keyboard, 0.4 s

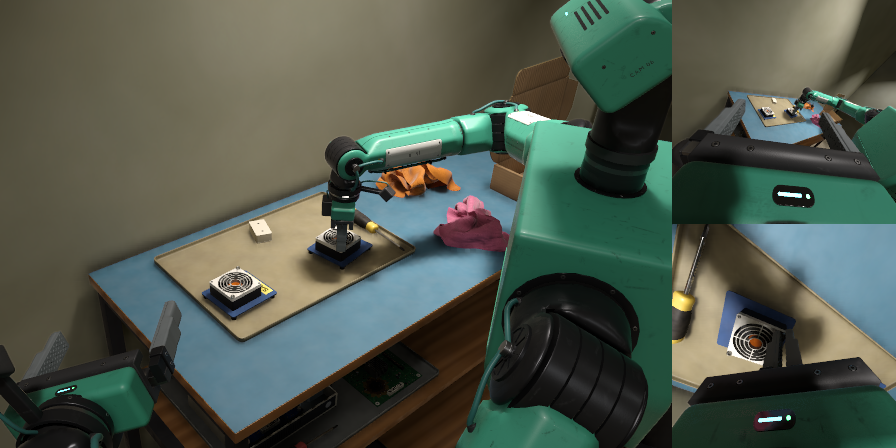R 52 794 1173, 1 100 0, -5 0 -100, 6. L -194 438 479, -4 7 100, 94 -33 6, 110. Base. Camera 853, 3 53 84, 100 -5 0

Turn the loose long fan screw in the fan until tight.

R> a1 f1 e38 x6
